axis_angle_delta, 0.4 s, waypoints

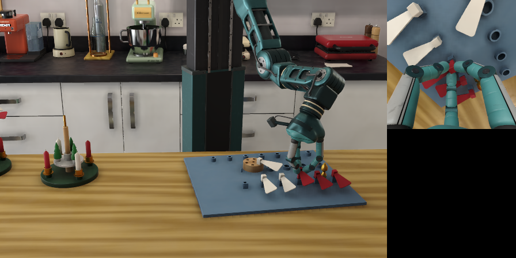R 572 -70 62, -7 1 -100, -25 97 3, 10, tips 0 -13 152, 12 7 152, -11 6 152. Base. Camera 1500 -803 600, -86 38 -35, 40 92 1

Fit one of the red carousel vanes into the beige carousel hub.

position: -6.0 -3.4 3.7; rotation: -0.07 -0.17 -0.98 10.8; gripper: 0.0; thumb: 0.0 1.2 -0.6; index: -1.6 -0.9 -0.9; middle: 1.6 -0.9 -1.0
base: 0.0 0.0 0.0
